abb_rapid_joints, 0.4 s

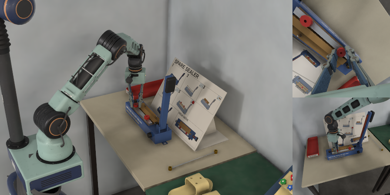R joints -7 48 35 83 -30 58 -7, 536 278 893, 1 0 -100, -82 57 0, 25. Torso joints 332. Camera -349 -1347 1979, 44 75 -50, 87 -50 0
MoveAbsJ [-6.7,47.7,34.9,82.7,-29.7,58.5,-7.2], vmax, fine, tool0;
g_MoveTo 25.3;
Set_torso [331.8];

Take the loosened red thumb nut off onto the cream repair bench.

MoveAbsJ [-0.4,51.8,46.1,82.8,-39.9,62.0,-51.1], vmax, fine, tool0;
g_MoveTo 0.4;
